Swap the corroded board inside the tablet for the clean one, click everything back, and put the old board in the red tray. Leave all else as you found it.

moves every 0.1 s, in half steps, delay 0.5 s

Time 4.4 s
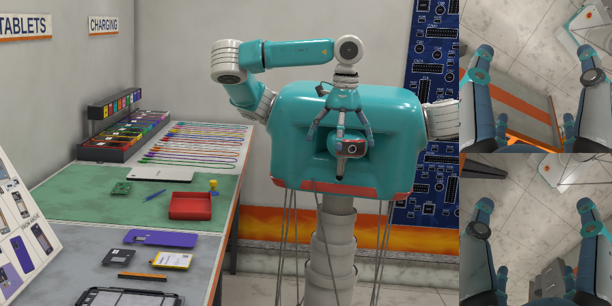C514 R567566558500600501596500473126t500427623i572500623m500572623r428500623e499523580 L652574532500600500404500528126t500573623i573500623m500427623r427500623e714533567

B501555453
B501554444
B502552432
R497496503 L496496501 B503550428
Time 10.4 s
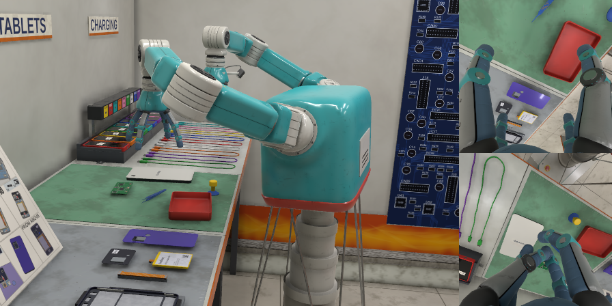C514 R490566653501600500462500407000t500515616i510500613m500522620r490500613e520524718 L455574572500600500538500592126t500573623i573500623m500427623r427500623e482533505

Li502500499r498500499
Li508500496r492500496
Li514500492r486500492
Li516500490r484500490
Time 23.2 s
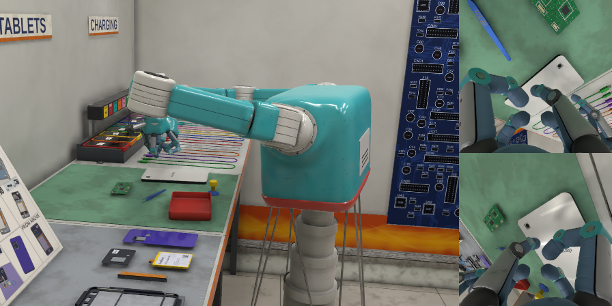C514 R446607653476585453595532508006t500500623i519500591m500519591r481500591e515569724 L449597626502598522400503496006t500500623i520500591m500481591r481500591e458540542

hold
hold
R491512480500498500500 L499514503509500501500e502504489
R481526464500496500500 L494532506518500502500
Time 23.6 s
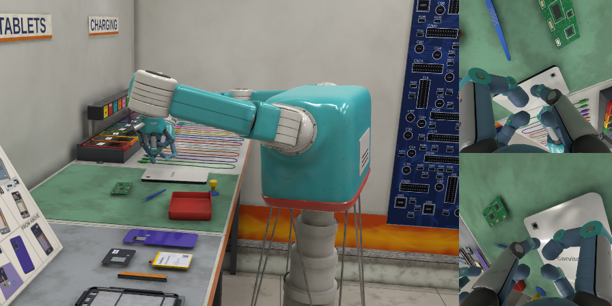C514 R445610648478584450592535517006t500500623i519500591m500519591r481500591e513571720 L447596624499597524404506474006t500500623i520500591m500481591r481500591e459539539

R484528467500496500500 L488546508522500501500
R495522485 L487552513522500501500
R501518497 L488556515522500503500
R501514497e499502498 L487554513522500503500
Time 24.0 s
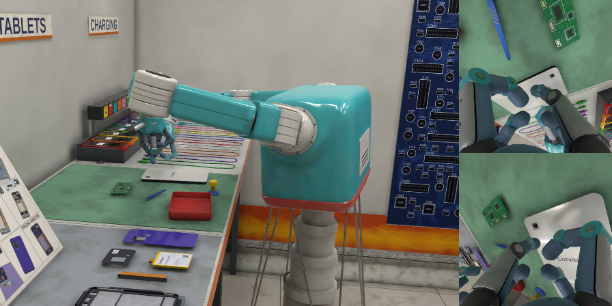C514 R444611647477584450592535518006t500500623i519500591m500519591r481500591e512571718 L447597625499596527404506474006t500500623i520500591m500481591r481500591e459540538

R501514497 L491544510522500501500
R502514499 L494532508520500502500
R503516501 L498526518513500502500
R503522501 L500526525
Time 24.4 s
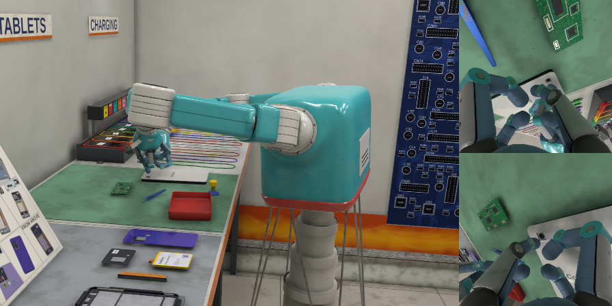C514 R442617643478584450592535519006t500500623i519500591m500519591r481500591e511574713 L444609628498591542404510475006t500500623i520500591m500481591r481500591e459548534

R503524501t500500501 L500518523
R503528503t500501501 L500506517
L500500513
R505530502t500499501 L499498511
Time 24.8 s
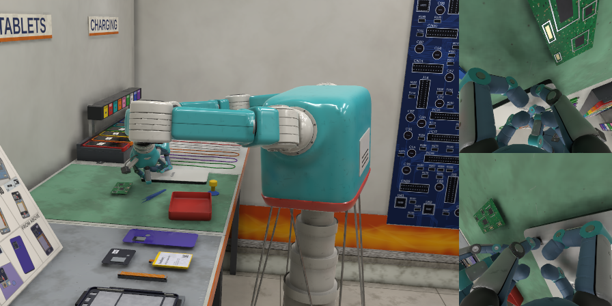C514 R442618642477583449591536519006t500500623i519500591m500519591r481500591e511575713 L443617631498584554404512477006t500500623i520500591m500481591r481500591e458555532

Rt500499501 L499496509
L499492504
Rt500498501 L498486507
L498482507
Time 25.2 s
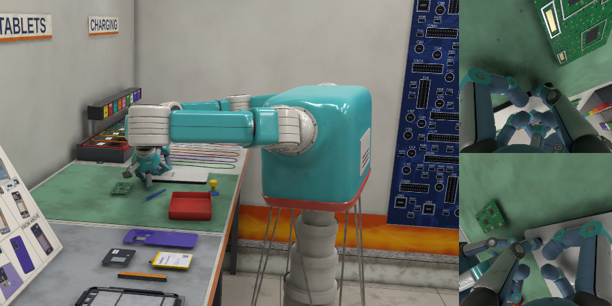C514 R441618642477583449591537519005t500501623i519500591m500519591r481500591e511575713 L443620635498584555404513477006t500500623i520500591m500481591r481500591e457558536

Rt500498502 L498482507t500499500
L497478510
Rt500498502 L497474510t500497499
L494472508
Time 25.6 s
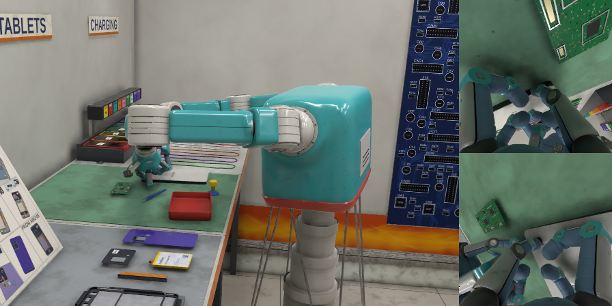C514 R441618642477583449591537519005t500501623i519500591m500519591r481500591e511575714 L443619636498584554404513477007t500501623i520500591m500481591r481500591e457557537

Rt500497502 Lt500495497
Lt500494497
Lt500499499
hold
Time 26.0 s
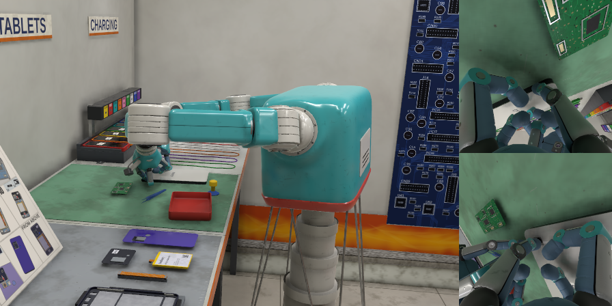C514 R441618642477583449591537518005t500501623i519500591m500519591r481500591e511575714 L443618636498585553404513476009t500504625i520500591m500481591r481500591e456556537

hold
hold
hold
Rt500497501 L496500499
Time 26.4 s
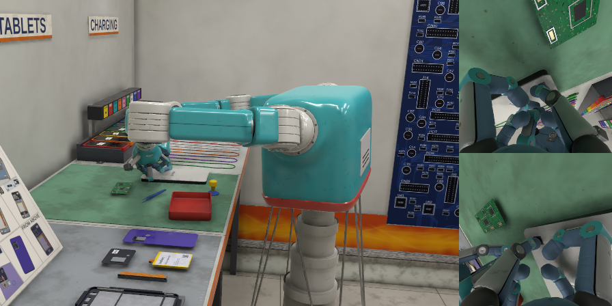C514 R442618642477583449591537518005t500501623i519500591m500519591r481500591e511575714 L443615637498584554404512477005t500499623i520500591m500481591r481500591e457556537

hold
L498500501
hold
Rt500498502
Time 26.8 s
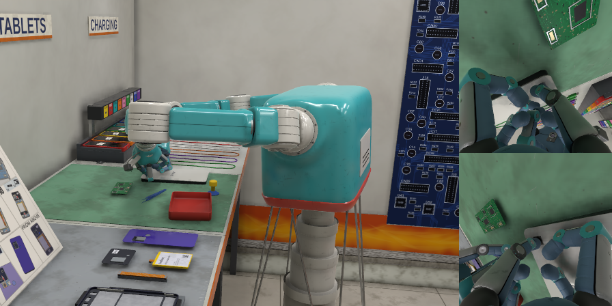C514 R442618642477583449591537518005t500500623i519500591m500519591r481500591e511575714 L443615637498584555404512477005t500499623i520500591m500481591r481500591e457556537

R503526501 L499506496
R503522501 L499516492
R503516501 L497518486
R503510501 L498514482
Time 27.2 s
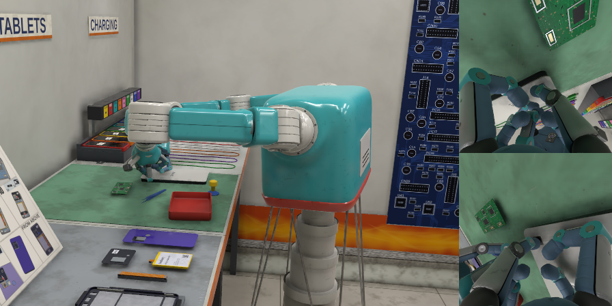C514 R442619642477583449591537519006t500499623i519500591m500519591r481500591e511575714 L443615637498584555404512477005t500499623i520500591m500481591r481500591e457556537

R503504501501500504500 L498504475
R503500501499500515500 L500492468
R504498501496500525500 L502480468496502499500
R504496501493500530500t500499501 L502474474485504501500
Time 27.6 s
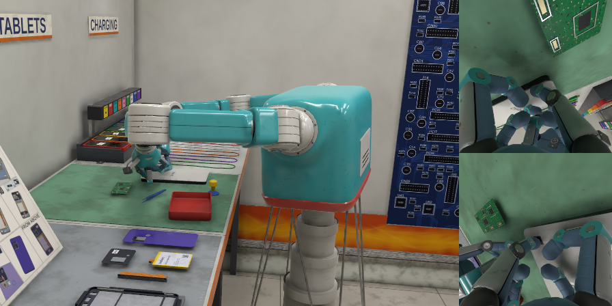C514 R442618642477583449591537519006t500500623i519500591m500519591r481500591e511575714 L443618635498584555404513477005t500499623i520500591m500481591r481500591e457557536

R504492501493500530500 L500466477479506501500
R504492501494500525500t500502499 L501460472477506500500
R504490499496500518500 L500454468477504500500e504458505
R504484499498500511500 L500454468477504500500
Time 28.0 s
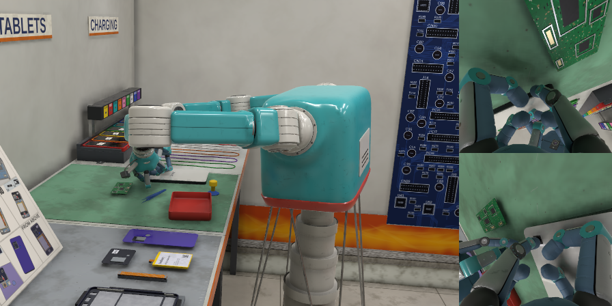C514 R442618643469580448587546518007t500498624i519500591m500519591r481500591e513576718 L442618629498584554403512477005t500499623i520500591m500481591r481500591e459556531

R502478499 L501460472479506501500
R502472499 L502468480479506501500
R501474497 L502480487483504500500
L502490495491502499500
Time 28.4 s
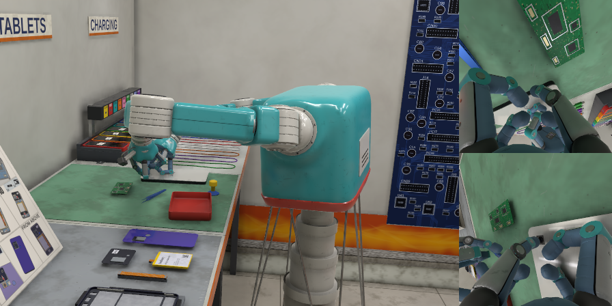C514 R442617643455570445577562516006t500499624i519500591m500519591r481500591e517579724 L442610623499592539403508479005t500499623i520500591m500481591r481500591e459548532

hold
R502498499
hold
hold
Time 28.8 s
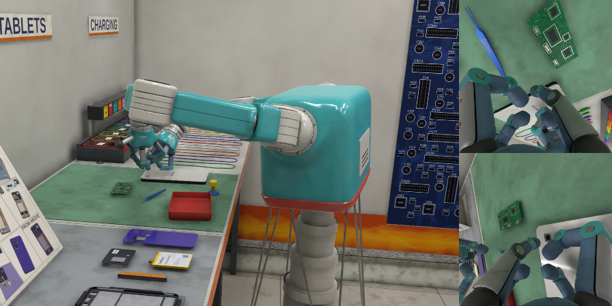C514 R442612642453569445576564516006t500500624i519500591m500519591r481500591e517577725 L442603618500597524402505482005t500499623i520500591m500481591r481500591e459543534

hold
L503498501
L504498501
hold
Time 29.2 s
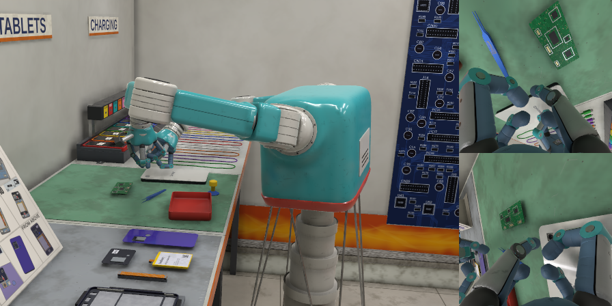C514 R442612642453569445576564516006t500500624i519500591m500519591r481500591e517577725 L442603618501597523402505482005t500499623i520500591m500481591r481500591e459543534

hold
hold
Lt500504502i501500503m500499503r499500503
Lt500522507i508500518m500492518r492500518
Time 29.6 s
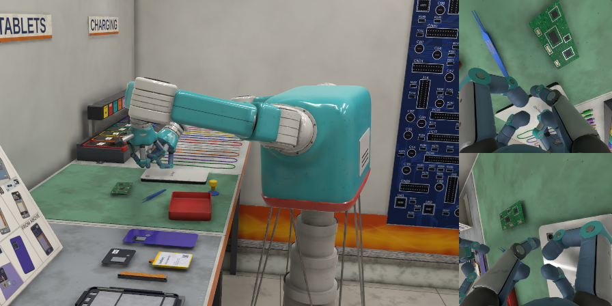C514 R442612642454569445576563516006t500500624i519500591m500519591r481500591e517577725 L442603618501597523402505482005t500499623i520500591m500481591r481500591e459543535

Lt500547507i528500531m500471531r471500531
Lt500561501i542500529m500457529r457500529
Lt500553495i546500516m500454516r454500516
Lt500534492
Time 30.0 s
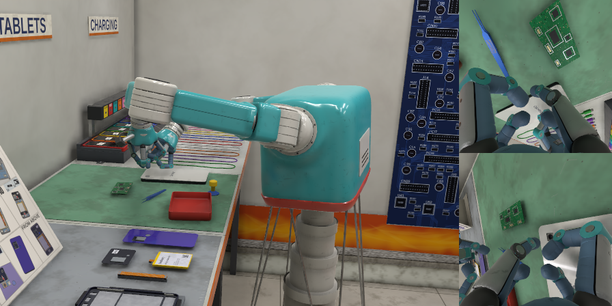C514 R442612642454569445576563516006t500500624i519500591m500519591r481500591e517577725 L442603618501597523402505482006t500500623i520500591m500481592r481500591e459543534

Lm500484499r484500499
Lm500495499
hold
R508486504503504497500 L511498501498502501500t500491500i491500500m500508500r509500500
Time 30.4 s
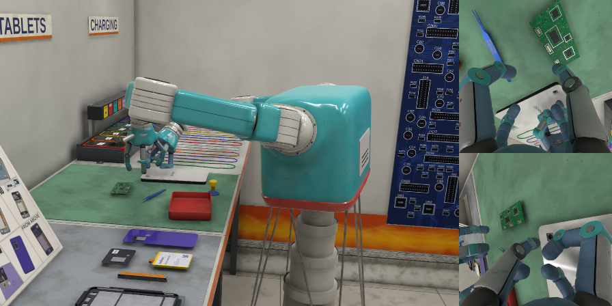C514 R442612642454569445576563516006t500500624i519500591m500519591r481500591e517577725 L442603618501597523402505482101t500557629i556500624m500443625r443500624e459543534

R517466513512514492500 L527498499494504502500t500487500i488500500m500512500r512500500
R534460526518520490500 L546498499492506503500t500487500i489500500
R554468541519520487500 L561500498492508501500t500491499i490500499m500510499r510500499
R564482552519520487500e517454537 L568500500494508500500t500494500i489500500m500510500r511500500
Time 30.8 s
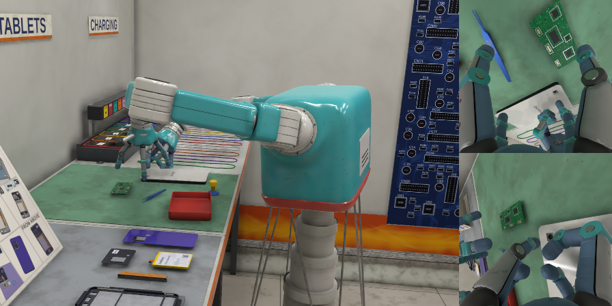C514 R442612642454569445576563516006t500500624i519500591m500519591r481500591e517577725 L442603618501597523402505482126t500573623i572500623m500428623r427500623e459543534

R568490555519522487500 L568500500494508500500t500495500i489500500m500511500r511500500
R570494554519522487500 L567500498492508501500t500495500i488500500m500511500r512500500
R569492552519520487500 L568502500492506501500t500494500i489500500m500511500r511500500
R569490552518520485500 L568500500492506501500t500493500i488500500m500511500r511500500
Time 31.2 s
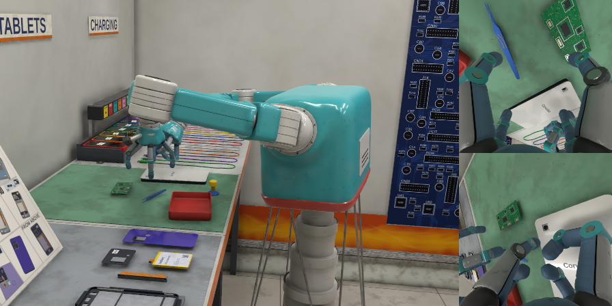C514 R449606649453578459582556513006t500500624i519500591m500519591r481500591e517569729 L451604617500598518401503486105t500559623i560500623m500440624r440500623e459541535

R569484552518520485500 L565500499494508500500t500492500i488500500m500512500r512500500e498486524
R561480547519520487500 L566500501494508500500t500492500i488500500m500512500r512500500
R546482535519520487500 L568500500494508500500t500492500i488500500m500512500r512500500
R528490520515516488500 L567502498492508501500t500488500i489500500m500512500r512500500
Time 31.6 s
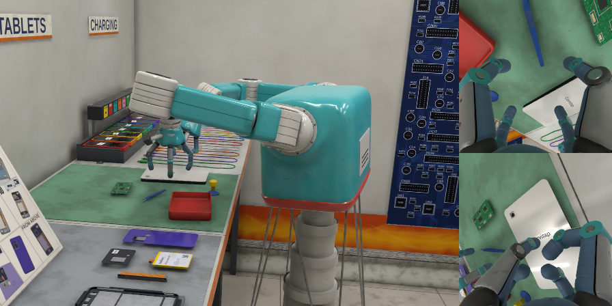C514 R464605661456587478588546506006t500500624i519500591m500519591r481500591e522561736 L466604617500599513400502492087t500553623i546500623m500452624r453500623e459539538

R511494509 L567500498492508501500t500488500i494500500m500506500r506500500
L559500501494508500500t500488500i496500500m500506500r505500500
L547500501494506500500t500496500i497500499m500503499r503500499
L530498500494504500500t500491497i483500494m500518494r517500494
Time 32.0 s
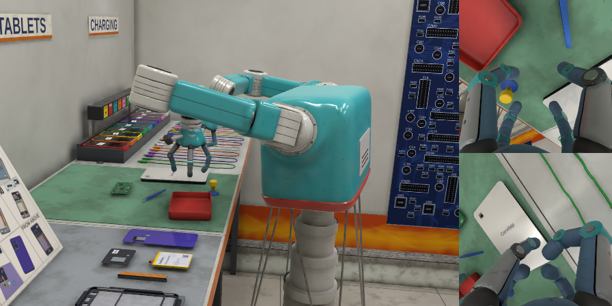C514 R477602672463593497593537498006t500500624i519500591m500519591r481500591e526553740 L480605616500600508400501498065t500543623i533500623m500465624r466500623e458537544

R501498497 L513498500t500497500i499500500m500501500r501500500
Lt500491498i489500496m500512496r511500496
Lt500482493i480500489m500520489r520500489
Lt500500501i506500502m500494502r494500502
